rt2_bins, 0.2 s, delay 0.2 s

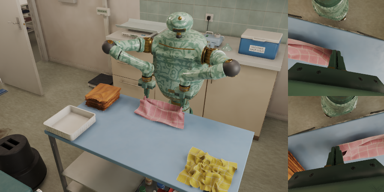R 319 -117 88, 6 1 -100, 0 100 1, 2. L 317 148 88, 6 0 -100, -1 100 0, 2. Base. Camera 1613 611 1001, -74 -43 -52, -49 87 -2

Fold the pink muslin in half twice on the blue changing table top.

0 131 128 145 128 123 128 248 131 128 145 127 122 129 248 128 128 128
